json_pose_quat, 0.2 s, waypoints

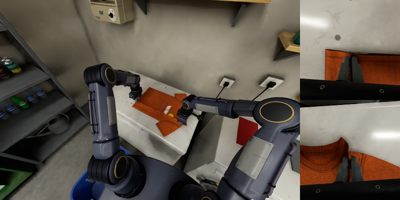R 467 -53 29, 0 0 -100, -98 20 0, 5. L 542 326 30, 0 0 -100, 98 -19 0, 3. Base. Head 20 49. Camera 47 28 686, 62 23 -75, 34 -94 0
{"right": {"position": [0.467, -0.053, 0.029], "rotation": [0.001, -0.634, 0.773, -0.001], "gripper": 0.005}, "left": {"position": [0.542, 0.326, 0.030], "rotation": [0.002, -0.773, -0.635, 0.000], "gripper": 0.003}, "base": [0.000, 0.000, 0.000], "head": [0.351, 0.849]}

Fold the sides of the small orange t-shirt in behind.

{"right": {"position": [0.467, -0.053, 0.059], "rotation": [0.001, -0.633, 0.774, 0.002], "gripper": 0.006}, "left": {"position": [0.542, 0.326, 0.060], "rotation": [-0.001, -0.775, -0.632, -0.001], "gripper": 0.000}}
